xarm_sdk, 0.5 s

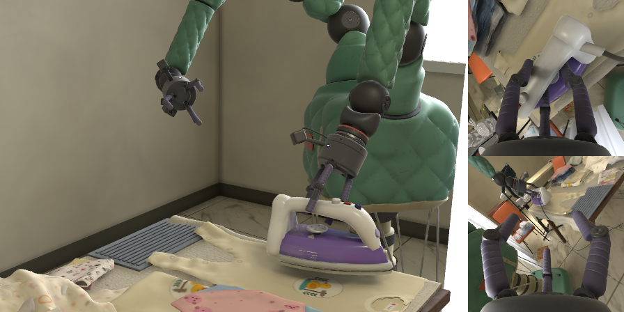R 503 -12 230, -11 99 -12, 99 12 3, 90. L 340 539 131, 52 30 -80, 37 -92 -11, 49. Camera 740 1792 585, -18 -95 -26, -98 19 1
right.set_servo_cartesian([503.1, -12.0, 230.2, 167.2, -82.9, 109.4])
right.set_gripper_position(750)
left.set_servo_cartesian([340.2, 539.5, 130.6, -172.1, -35.9, 17.0])
left.set_gripper_position(412)

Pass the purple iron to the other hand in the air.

right.set_servo_cartesian([518.1, 74.7, 234.8, 171.1, -70.5, 109.9])
right.set_gripper_position(558)
left.set_servo_cartesian([386.5, 498.7, 185.6, -171.4, -36.4, -2.6])
left.set_gripper_position(331)
